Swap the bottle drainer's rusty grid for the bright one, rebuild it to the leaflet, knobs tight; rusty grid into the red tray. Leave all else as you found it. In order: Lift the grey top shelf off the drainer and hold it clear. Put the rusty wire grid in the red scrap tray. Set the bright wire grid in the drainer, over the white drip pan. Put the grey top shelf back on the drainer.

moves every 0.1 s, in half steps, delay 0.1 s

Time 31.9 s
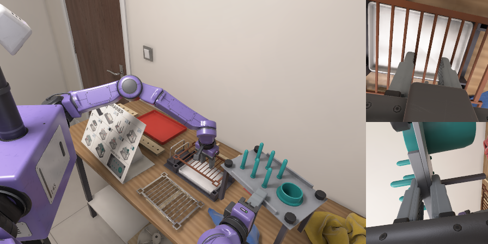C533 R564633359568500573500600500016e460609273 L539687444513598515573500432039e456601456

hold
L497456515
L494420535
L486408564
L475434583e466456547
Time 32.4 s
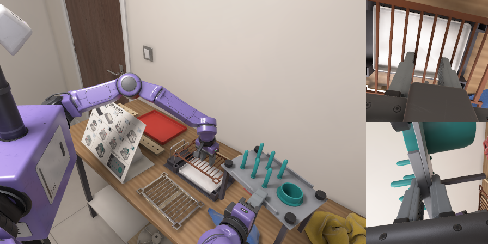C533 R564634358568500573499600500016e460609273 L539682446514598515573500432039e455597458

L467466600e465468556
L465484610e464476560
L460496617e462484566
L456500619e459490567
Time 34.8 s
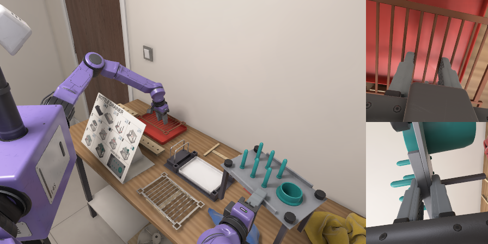C533 R564633359568500573500600500016e460609273 L482691536513598515574500432039e403597507

hold
hold
hold
hold
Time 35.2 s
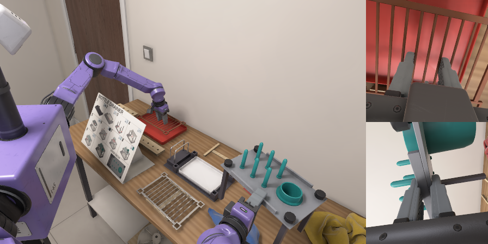C533 R564633359568500573500600500016e460609273 L482691536513598515574500433039e403597507

L484520523501500498500
L472544546
L462564559
L468566551
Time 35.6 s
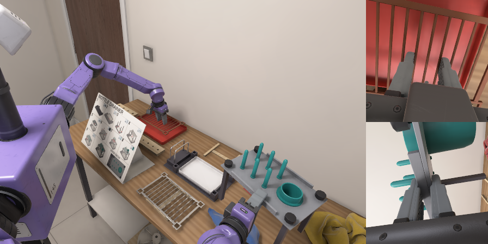C533 R564633358568500573500600500016e460609273 L480694539514598515574500432039e402600508

L481562530
L491556513
L497540500
L498526499501500498510
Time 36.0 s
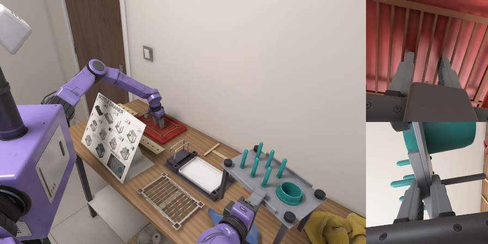C533 R563633359568500573500600500016e460609273 L476706546514598515574500433039e404606509

L498510499501500498505
hold
hold
hold
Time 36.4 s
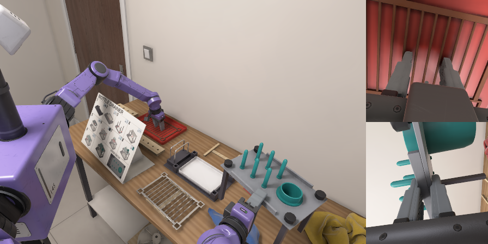C533 R563633358568500573500600500016e460609273 L476710546514598516574500433044e405608509

hold
hold
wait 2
L498474499
L502446494
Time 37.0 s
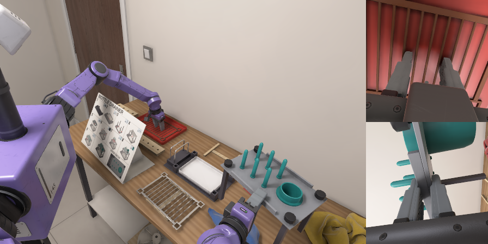C533 R564633359568500573500600500016e460609273 L476710546514598516574500433044e405608509

L518418476e485458494
L531410453e499448487
L552412431501500498500e520442480
L567424420
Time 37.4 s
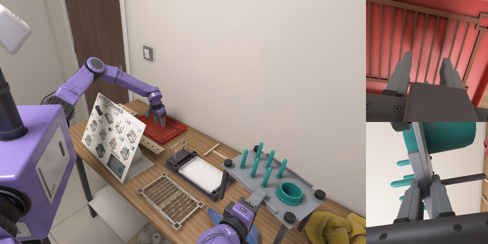C533 R563633359568500573500600500016e460609273 L479698543515598516574500432044e402602509

L577440417501500498500
L579452419
L581460418501502498500
L587460417
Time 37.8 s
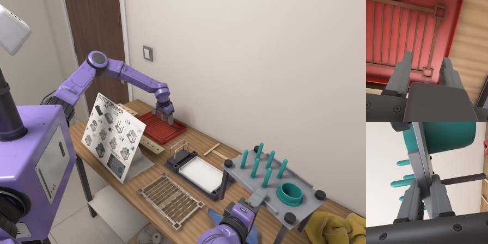C533 R564633358568500573500600500016e460609273 L491687529515597517574500433044e410594504

L589462414502502497500
L589462411
L584464408
L576466405502500497500
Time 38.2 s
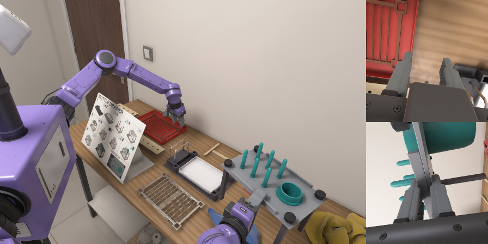C533 R564633359568500573500600500016e460609273 L507680514516597518573500432044e422591496

L564472401e554482445
L552476394502502497500e547480445
L539482388501502496500e540480448
L529484378501502496500
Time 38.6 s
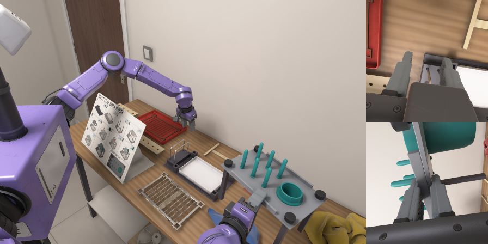C533 R564633359568500573500600500016e460609273 L519675497517597519573501432044e433588487

L519490375
L511492372502502497500
L499496376
L489500376
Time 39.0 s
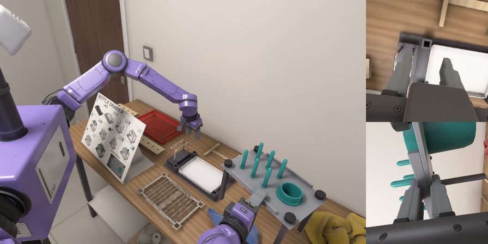C533 R564633359568500573500600500016e460609273 L524673475519596520573500431044e439584478

L474504382501500498500e512474449
L460508385501500498500
L445514389502502497500
L435518392
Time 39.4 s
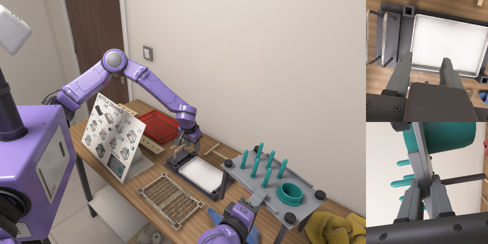C533 R564633359568500573500600500016e460609273 L521674454520596522573500431044e441580469

L428518394501502498500
L426520395501500498500
L423520395501500498500
L423522395501500498500e504480436
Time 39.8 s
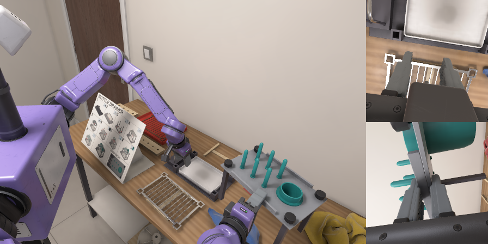C533 R564633359568500573500600500016e460609273 L509677435522595523572500431044e441576461

L423520395501502498500
L426520395
L424520393501502498500
L428520401501500498500
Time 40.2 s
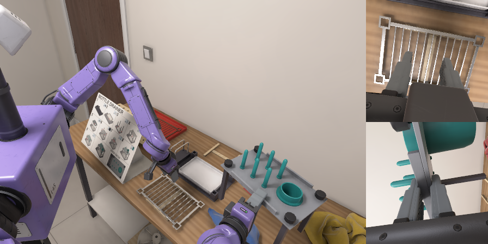C533 R564633358568500573500600500016e460609273 L496681416523594524571500430044e442572449

L448514433
L473506466500500500500
hold
hold
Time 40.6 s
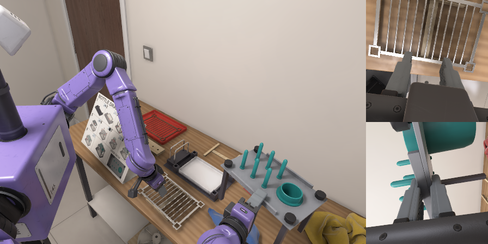C533 R563633358568500573500600500016e460609273 L487684402524594525571500430044e443573440

hold
hold
hold
L516532519
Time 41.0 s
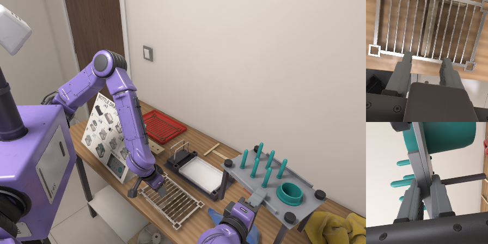C533 R564633359568500573500600500016e460609273 L487684402524594524571500430044e443573440

L535566537
L548592550
L546590546500502500500e539558494
L531574532
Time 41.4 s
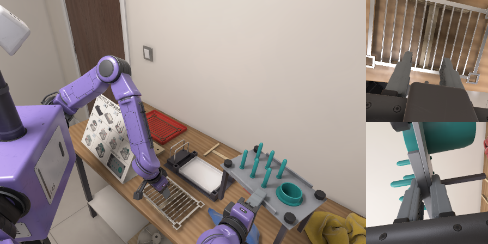C533 R563633358568500573500600500016e459609273 L492693407524594524572500430044e448579440

L515554516
L504540505
L499534502
L497524500
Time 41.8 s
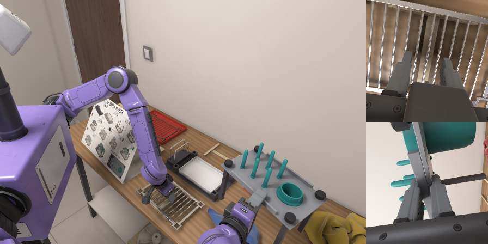C533 R564633358568500573500600500016e460609273 L496705411524594524571500430044e452586439

hold
hold
L498498499500500500487
hold
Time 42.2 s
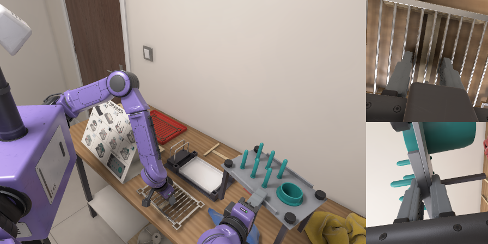C533 R564633359568500573500600500016e460609273 L496708411524594524571500429044e453588438

hold
hold
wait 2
L497478500
L497454500
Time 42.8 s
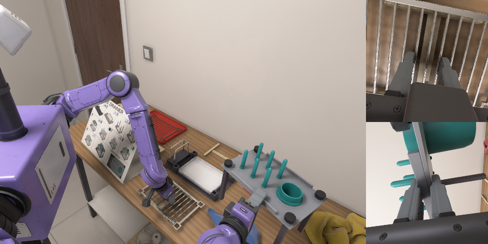C533 R564633358568500573500600500016e460609273 L496708411524594524571500429039e453588438

L499426502
L497416500
L497436500
hold
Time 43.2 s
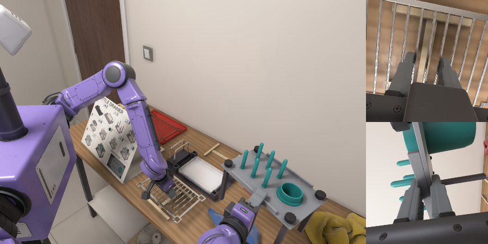C533 R564633359568500573500600500016e460609273 L496696411524594524571500429039e450582442

hold
hold
hold
hold
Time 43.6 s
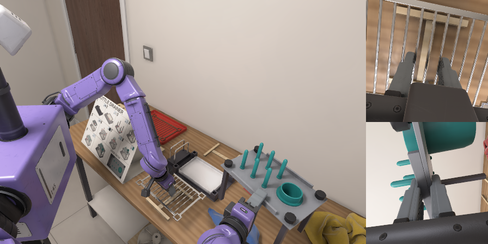C533 R564633358568500573500600500016e460609273 L496694411523594524571500429039e448580443

hold
hold
hold
L517462517
L537428534501498498500
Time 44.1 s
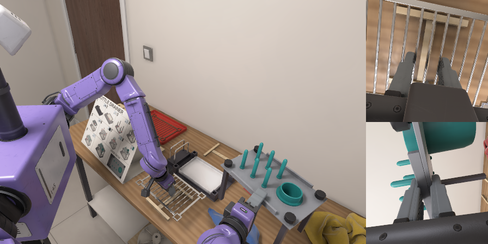C533 R564633359568500573500600500016e460609273 L496694411524594524571500429039e449580443

L555402550
L558408557e472472542
L566424562e481486536
L572442567500498500500e492500531
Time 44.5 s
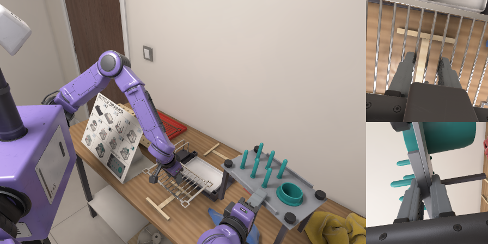C533 R564633359568500573500600500016e460609273 L504681418524594524571500430039e444575450

L579464572e506516529
L581482576
L581496576501498498500
L577510575
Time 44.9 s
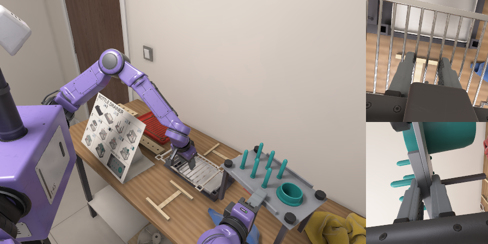C533 R564633358568500573500600500016e460609273 L518673431523594524572501430039e444577455

L577534571
L572554567501498498500
L550548546
hold
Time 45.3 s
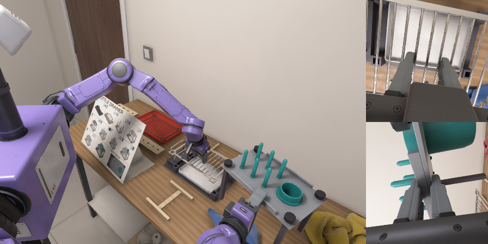C533 R563633359568500573500600500016e460609273 L532678444522594525573501431039e450587458

hold
L494494498
hold
hold
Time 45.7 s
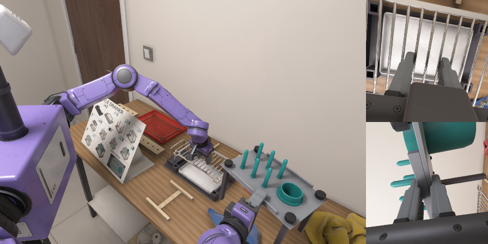C533 R564633359568500573500600500016e460609273 L535682447523594525573501432039e452591458

hold
hold
hold
hold
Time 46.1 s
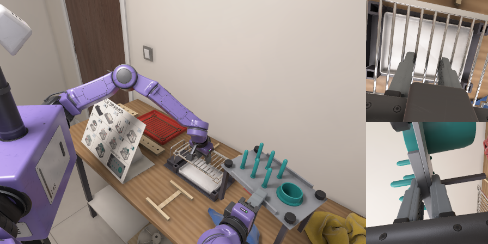C533 R564633359568500573500600500016e460609273 L535682447523594525573501432039e452591458

L497522498500500497500
L498548499
L497570498
L498570499501500498500
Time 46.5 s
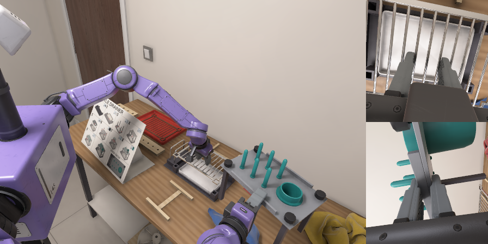C533 R563633358568500573500600500016e460609273 L535686446523594525573500432039e453593458

L497562498
L497552498
L496536499e509520491
L497522500e506512492
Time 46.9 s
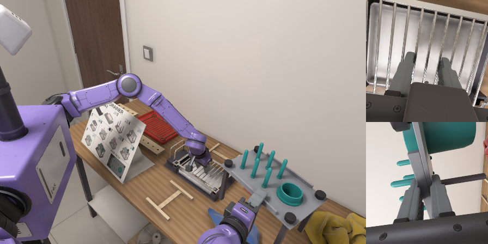C533 R564633359568500573500600500016e460609273 L535698446524594526573500432039e456600457

L499508502
hold
hold
L497500500501500498510
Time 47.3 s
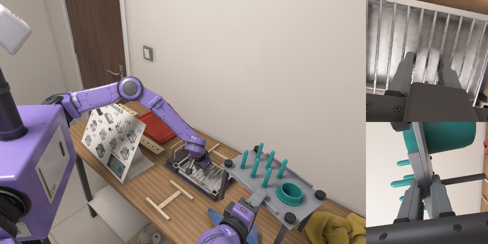C533 R564633359568500573500600500016e460609273 L535701446523594525573500432039e456602456

L497500500501500498505
L497496500
L497482500498500499497
R497494500 L498466499
